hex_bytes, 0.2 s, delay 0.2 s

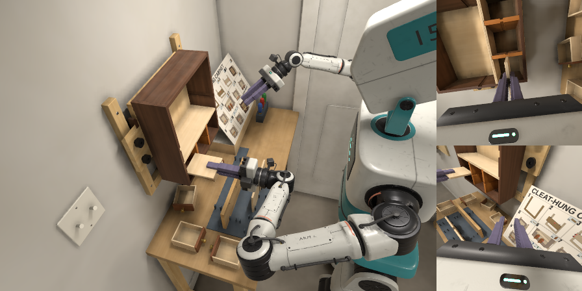R 39 732 1001, -81 53 -26, -31 0 95, 28. L -110 744 641, -94 1 35, 1 100 0, 7. Base. Camera 1040, -8 70 71, 99 11 0

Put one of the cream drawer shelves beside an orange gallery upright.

800800800800800800C8C7FD7FF90980F7FF7FFFFF800800800
